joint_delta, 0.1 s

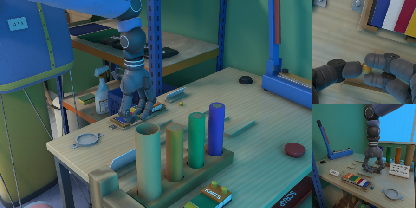R joints 111 19 -114 109 -68 13 83, 696 8 53, 1 0 -100, -10 99 0, 1, tips 0 -14 158, 15 10 160, -15 10 160. Torso joints 631. Camera 1415 -709 603, -60 67 -44, 75 66 -2

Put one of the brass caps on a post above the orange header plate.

R494461522508496498570499t500502499i500498499m500498499 T499
